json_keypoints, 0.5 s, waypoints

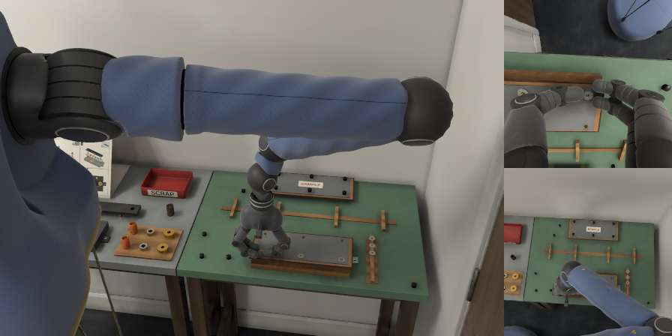R 379 -508 858, 1 3 -100, 14 99 3, 13, tips 0 -19 158, 15 16 160, -15 18 160. Base. Camera -705 -554 1909, 82 5 -57, 4 -100 -3
{"arm": {"points": [378.0, -511.9, 977.9, 377.1, -524.6, 857.5, 381.7, -491.9, 858.5], "thumb": [0.0, -18.6, 158.2], "index": [15.2, 16.2, 159.8], "middle": [-15.2, 17.7, 160.1]}, "base": [0.0, 0.0, 0.000]}

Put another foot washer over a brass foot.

{"arm": {"points": [378.4, -517.8, 989.2, 377.4, -530.8, 868.7, 382.1, -497.6, 869.8], "thumb": [0.0, -18.9, 158.2], "index": [15.2, 16.8, 160.0], "middle": [-15.2, 17.9, 160.1]}}
